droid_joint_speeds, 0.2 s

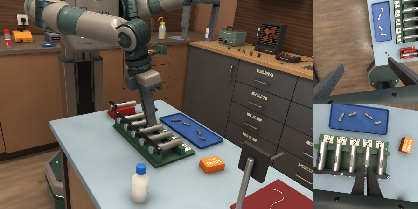R joints 92 10 -98 36 -70 78 -64, 832 -106 102, 4 24 -97, 100 -5 3, 7. L joints 111 35 -89 86 -74 103 -127, 643 221 314, 0 0 -100, 0 -100 0, 128. Torso joints 703. Camera 1402 -497 451, -75 54 -39, 56 83 7

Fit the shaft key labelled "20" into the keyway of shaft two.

[-0.01, -0.02, 0.00, -0.05, 0.00, 0.01, -0.03, 1.00, 0.00, 0.00, 0.00, 0.00, 0.00, 0.00, 0.01, 0.00, 0.000]
